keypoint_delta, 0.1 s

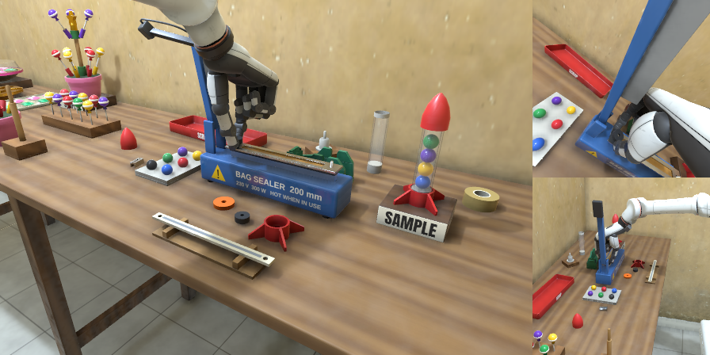R -58 241 717, 0 100 0, 54 0 84, 8, tips 13 44 177, 30 82 179, 9 63 99, -14 59 88, -31 58 79. Base. Camera 344, 0 42 91, 100 0 0

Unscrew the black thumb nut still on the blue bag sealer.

R501501500503500506495500493t501522496i502480494m500500499r500500500l501500499 B500500500
